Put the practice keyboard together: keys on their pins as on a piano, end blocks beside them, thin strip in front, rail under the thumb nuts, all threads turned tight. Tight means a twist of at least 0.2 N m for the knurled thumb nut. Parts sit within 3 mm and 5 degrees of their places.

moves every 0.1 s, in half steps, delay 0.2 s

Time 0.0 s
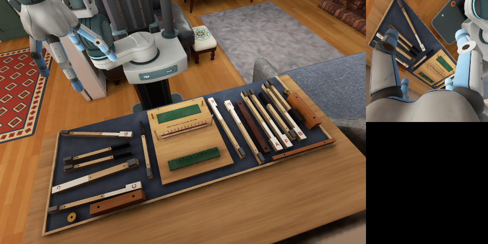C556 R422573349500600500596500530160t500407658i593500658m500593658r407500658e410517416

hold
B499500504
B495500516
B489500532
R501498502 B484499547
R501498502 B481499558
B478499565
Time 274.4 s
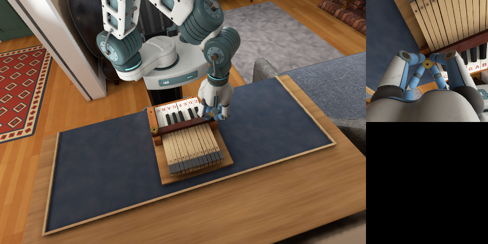C556 R519628341500600500441500581023t500481658i521500658m500523658r479500658e467524372

R500500500500612500500t500515492i477500486m500474485r526500485
R500498500500616500500t500516492i475500485m500472484r528500484
R500498500500616500500t500517491i473500484m500471483r529500483
R500498500500616500500e497506505
R500498500500616500500r528500483
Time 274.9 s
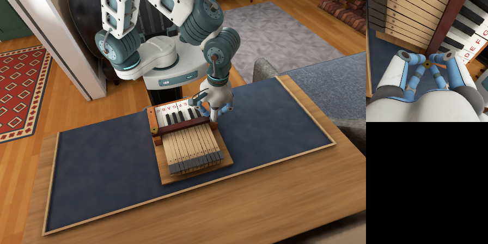C556 R519628342500600500520500598019t500482656i519500657m500520657r481500657e467525372

R502498499499618498500
R502498499500616500500
R502498499500616500500
R502498499500616500500e498506504
R502498499500618500500
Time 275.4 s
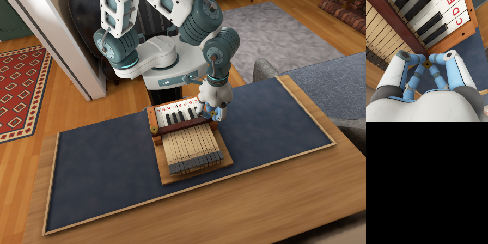C556 R519628342500600500595500532019t500482656i519500657m500520657r481500657e466525373

R503498497499618498500
R503498497500616500500
R502498496500616500500e497508505
R502498496499616498500
R502498496499618498500
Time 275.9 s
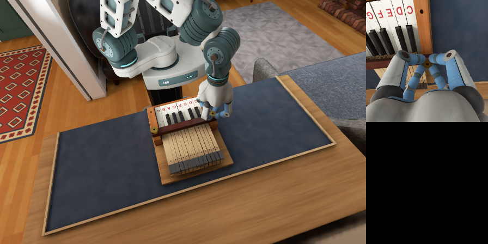C556 R519628342499600500575501434019t500482656i519500657m500520657r481500657e466526374

R502498496500618500500
R502498496500618500500
R502498496499616498500
R500498494499616498500e495508507
R499498496499618498500
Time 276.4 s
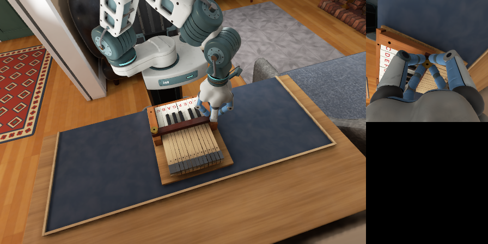C556 R519628342499600500480500402019t500482656i519500657m500520657r481500657e466528375

R499496496500618500500
R499498496500618500500
R499498496500618500500
R499496496499612498500t500513494i480500489m499478488r522500488e497508508
R497496497499588498500t500504498i493500497m500492497r508500497
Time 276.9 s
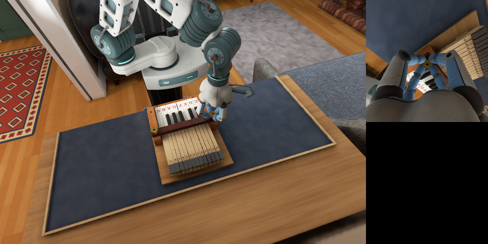C556 R519628342500600500405500468019t500482656i519500657m500520657r481500657e466529375

R499498498500558500500t500499500i501500500m500501500r499500500
R499498498500530500500t500497500i503500500m500503500r497500500
Rt500495499i505500499m500505499r495500499
Rt500494500i506500500m500505499r494500499
Rt500495501m500504500
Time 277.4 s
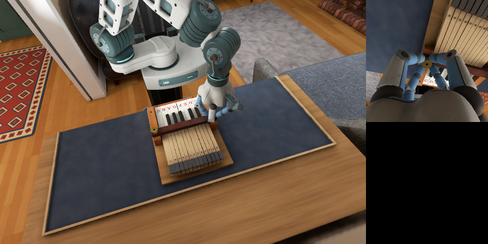C556 R519628341500600500403500525024t500479657i521500657m500523658r478500658e465530377

Rr497500500
R500500500500474500500
R500500500500428500500
R500500500500394500500
R500500500498382501500
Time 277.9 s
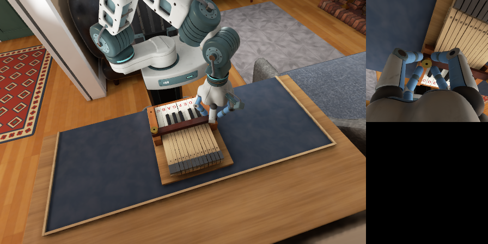C556 R519628341501600500401501512034t500474657i527500657m500527657r473500657e465530377

R500500500500380500500e500496497
R500500500500380500500
R499500498500380500500
R500500500500380500500
R500500500500380500500e500496497
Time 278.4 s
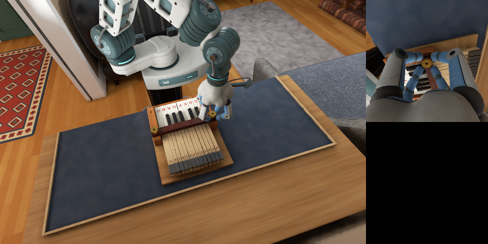C556 R519628342500600500441500419034t500474657i527500657m500527657r473500657e465528375

R500500500500380500500
R500500500500380500500
R500500500500380500500
R500500500498380501500e501500502
R500500500498380501500
